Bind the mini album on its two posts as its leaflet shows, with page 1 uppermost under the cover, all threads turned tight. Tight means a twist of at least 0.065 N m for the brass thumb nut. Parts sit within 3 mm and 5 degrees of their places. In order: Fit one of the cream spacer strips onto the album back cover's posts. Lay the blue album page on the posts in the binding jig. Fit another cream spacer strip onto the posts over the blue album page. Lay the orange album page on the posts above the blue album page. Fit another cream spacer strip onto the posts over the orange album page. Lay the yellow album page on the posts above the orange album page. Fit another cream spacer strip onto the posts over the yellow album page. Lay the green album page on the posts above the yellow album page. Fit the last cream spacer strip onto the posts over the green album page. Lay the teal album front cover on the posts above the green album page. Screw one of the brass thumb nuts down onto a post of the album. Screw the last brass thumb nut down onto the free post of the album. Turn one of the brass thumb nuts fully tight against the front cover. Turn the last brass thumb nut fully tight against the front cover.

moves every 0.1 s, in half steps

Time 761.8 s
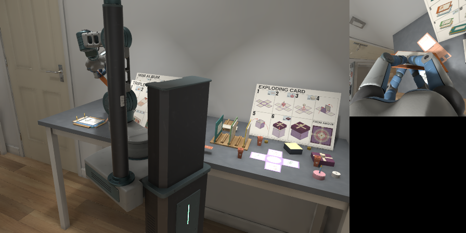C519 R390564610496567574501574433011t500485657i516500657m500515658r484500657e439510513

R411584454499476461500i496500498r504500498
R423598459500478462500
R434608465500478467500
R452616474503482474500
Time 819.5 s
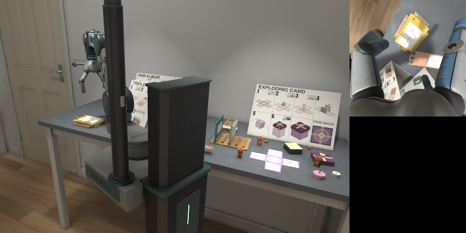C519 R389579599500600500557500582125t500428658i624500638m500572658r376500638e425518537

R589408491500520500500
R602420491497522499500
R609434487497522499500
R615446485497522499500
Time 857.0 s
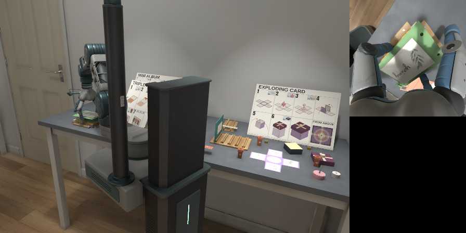C519 R376623601500600500541500591106t500439658i611500648m500564658r389500648e411529544

R500508500
R500508500
R500510500500502500500
R500512500
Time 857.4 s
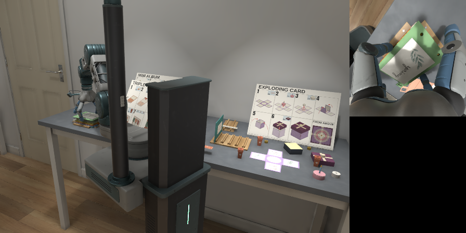C519 R376625601500600500541500591106t500439658i611500648m500564658r389500648e410530545

R500512500
R500512500
R502512499
R502512499
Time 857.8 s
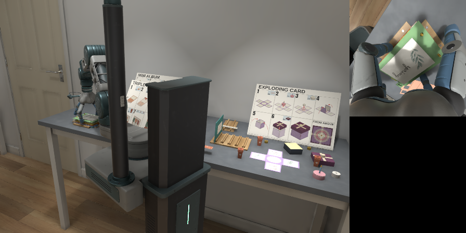C519 R376628600500600500541500591106t500439658i611500648m500564658r389500648e410531545

R500508500
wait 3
Rt500502500m500496500
Rt500501500m500499500
Rt500499500m500501500
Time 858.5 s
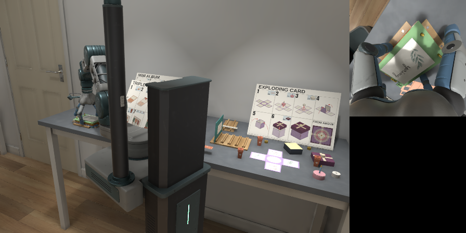C519 R376629601500600500541500591107t500438658i611500648m500565658r389500648e410531546

Rt500497500m500503500
Rt500495500m500505500
Rt500487500i506500496m500512500r494500496
Ri509500493m500509500r491500493
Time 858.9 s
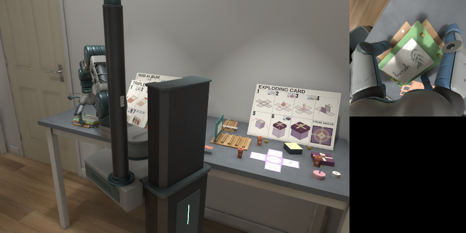C519 R376629601500600500541500591125t500429658i614500646m500573658r386500646e410531546

Ri510500492r490500492
R500498500i507500494r493500494
R500490500i505500496r495500496
R500478500t500503500m500497500
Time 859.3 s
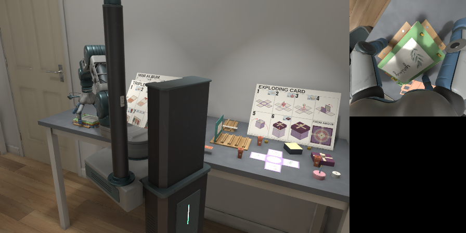C519 R376627601500600500541500591132t500424658i623500639m500575658r377500639e410531545

R500460500i500500501m500496500r500500501
R502442499i500500499m500497500r500500499
R504412500500504500500t500503500i499500500m500496500r501500500
R509390500500510500500t500501500i501500499m500500499r499500499
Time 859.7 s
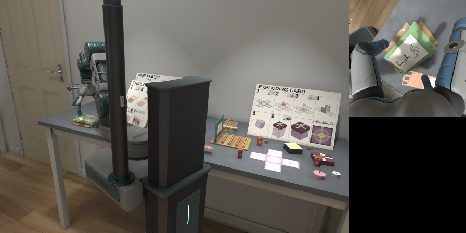C519 R377612600500600500543500590124t500428658i623500639m500571658r377500639e412527542

R518378500500514500500m500501500
R528378498498514501500t500499500
R543380497498516501500m500501500
R552390497499516498500
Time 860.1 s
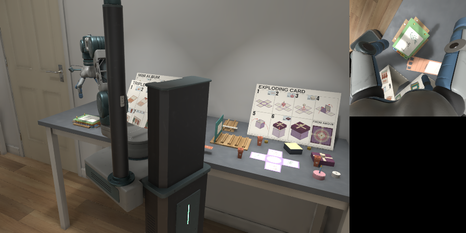C519 R384587600499600501553500585126t500428658i624500638m500573658r376500638e418520537

R541426498499512498500
R526464499497508499500
R518484500
R515486499500504500500
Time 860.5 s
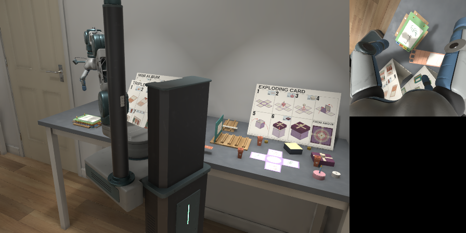C519 R389578599500600500557500582126t500428658i624500638m500573657r376500638e422518536

R515484499500504500500
R517484498
R518484500500504500500e518494505
R515484499e530492512
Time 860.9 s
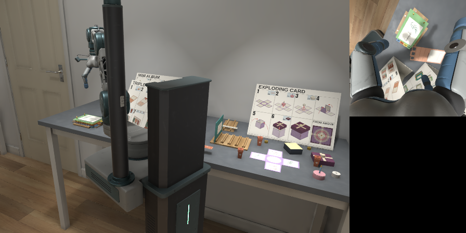C519 R392575599500600500559500580126t500428658i624500638m500573657r376500638e425517535

R516484501500504500500e537494518
R514486506e536496520
R520486499500504500500e536496516
R551472491498510501500e548486494
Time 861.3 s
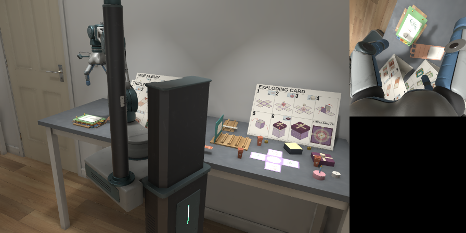C519 R396571600500600500562499578126t500428658i624500638m500573657r376500638e432516539

R590454488499516503500e561480475
R617452486499520503500e568478467
R624458489498524501500
R624476491497524499500
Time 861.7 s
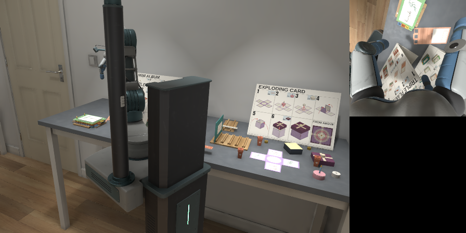C519 R420562597498600500573501568126t500428658i624500638m500573657r376500638e445512532

R626486490498524501500
R628494489500524500500
R626500490499526498500
R626506490497526499500
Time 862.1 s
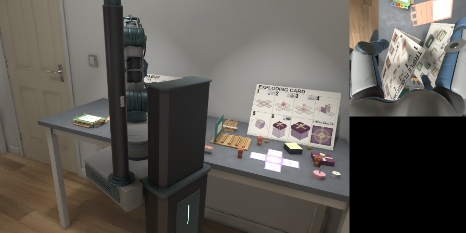C519 R447560594498600500585502553126t500428658i624500638m500573657r376500638e457510525

R628508489497526499500
R629508491499526498500
R628506494499526498500
R627504497499526498500
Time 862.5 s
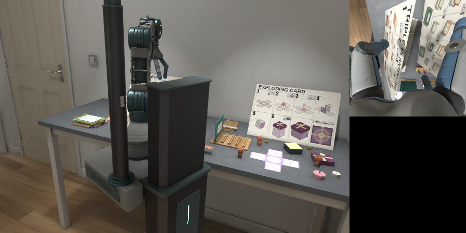C519 R474561592498600499593502536126t500428658i624500638m500573657r376500638e465510523

R628502498500526500500
R629500500500526500500
R627500501499526498500
R627502501499526498500
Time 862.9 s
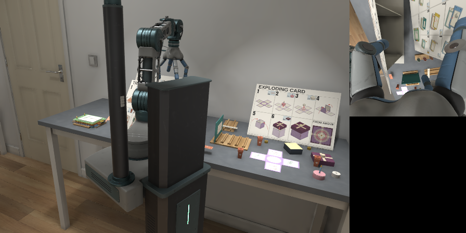C519 R502561592498600499598502518126t500428658i624500638m500573657r376500638e474510527

R627502501501526497500
R628504503501524497500
R628508503499524498500
R627514501499524498500
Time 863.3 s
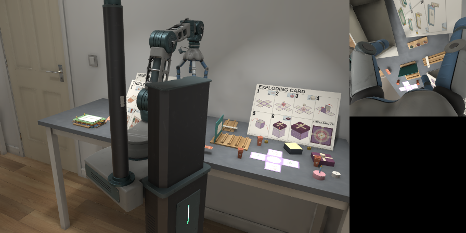C519 R529562592498600499600502500126t500428658i624500638m500573657r376500638e488512534

R627518501501522497500
R624524500502522499500
R623534501502522499500
R619546503501520497500
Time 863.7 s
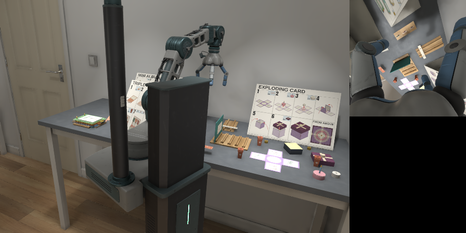C519 R555568592499600499599501484126t500428658i624500638m500573657r376500638e506519540

R612556502501518497500
R601572502501516497500
R590588503501516497500
R568598503501514497500
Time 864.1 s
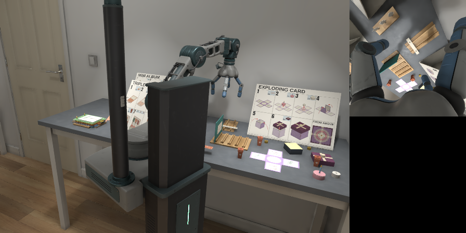C519 R576585592499600499596501471126t500428658i624500638m500573657r376500638e522528544

R546602502502512499500e528522502
R523590502502510499500e516512501
R512572501501508497500e505504502
R503546501501504497500e499502503
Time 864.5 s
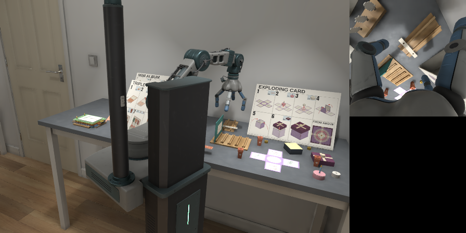C519 R582601592499600500594500465126t500428658i624500638m500573657r376500638e527532545

R498520501
hold
hold
hold
R504504500
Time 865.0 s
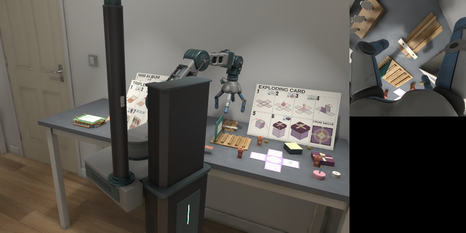C519 R581604592500600500594500465126t500428658i624500638m500573657r376500638e526532545

R506512499500498500500
R506524499
R502534499
R498546501
